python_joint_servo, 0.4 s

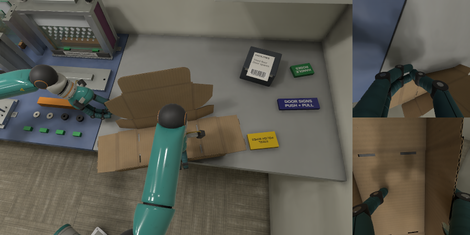R joints 110 34 -63 39 -102 96 -17, 677 -161 802, -5 -5 -100, -71 -70 7, 96, tips 0 -58 145, 12 55 147, -12 55 147. L joints 93 63 -55 87 -86 64 3, 632 137 830, 23 -47 -85, 72 -51 47, 0, tips 0 5 145, 12 -5 146, -12 -4 146. Torso joints 358. Base. Camera 544 -319 1505, 29 32 -90, 60 -79 -8
right.servo_j([1.912, 0.590, -1.098, 0.686, -1.783, 1.674, -0.290])
right.gripper.move(0.096)
right.move_thumb(0.000, -0.058, 0.145)
right.move_index(0.012, 0.055, 0.147)
right.move_middle(-0.012, 0.055, 0.147)
left.servo_j([1.614, 1.098, -0.969, 1.527, -1.500, 1.124, 0.055])
left.gripper.move(0.000)
left.move_thumb(0.000, 0.005, 0.145)
left.move_index(0.012, -0.005, 0.146)
left.move_middle(-0.012, -0.004, 0.146)
torso.move(0.358)
base.move(0.000, 0.000, 0.000)

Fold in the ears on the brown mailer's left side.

right.servo_j([1.919, 0.540, -1.118, 0.595, -1.792, 1.680, -0.325])
right.gripper.move(0.101)
right.move_thumb(0.000, -0.064, 0.144)
left.servo_j([1.530, 1.086, -0.905, 1.488, -1.457, 0.976, -0.057])
left.move_thumb(0.000, 0.002, 0.144)
left.move_index(0.012, -0.004, 0.146)
